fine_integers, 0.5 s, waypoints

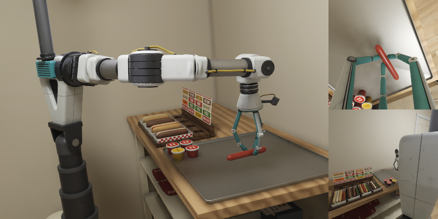R 325 -700 76, 0 0 -100, -100 -1 0, 22, tips 0 -16 198, 17 10 199, -14 7 198. Base. Camera -625 -1296 504, 67 71 -23, 71 -70 -10
32465,-70021,7643,-22285,22130,-73,2158,0,-1622,19799,1726,1017,19931,-1354,718,19846,0,0,0

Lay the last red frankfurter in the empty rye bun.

32367,-69972,8573,-22294,22143,-34,682,0,-1252,19665,555,265,19527,-553,818,19646,-3,3,0
